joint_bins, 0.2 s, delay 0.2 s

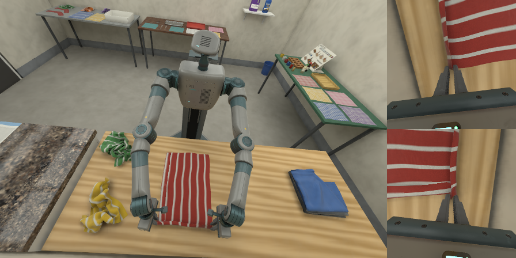R joints 79 9 -78 26 -98 77 111, 851 -167 828, 9 14 -99, 99 -9 8, 11. L joints 80 6 -81 23 85 -76 -74, 852 148 828, 9 -14 -99, -100 0 -9, 13. Torso joints 684. Base. Camera 941 -53 1752, -63 4 -77, -6 99 11

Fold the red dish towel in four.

126 138 127 150 118 111 141 47 129 140 120 154 120 148 146 49 127 128 128 128
